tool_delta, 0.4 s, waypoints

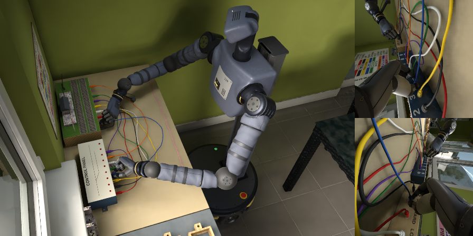R -321 1367 1139, -76 57 -30, 32 -7 -94, 0, tips 17 38 123, 16 57 125, 7 45 63, -10 42 56, -22 42 51. L -218 1369 829, -77 58 -26, 31 -1 -95, 0, tips 15 -38 123, 17 -58 125, 7 -45 63, -10 -42 56, -22 -42 51. Base. Camera 1413, 4 76 65, 100 -5 0

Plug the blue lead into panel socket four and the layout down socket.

R496496511501500500500t503532483i507467482m500500500r500499500l500500500 L496502507499500500500t505467482i506534480m500500500r500501501l501501501 B500500500
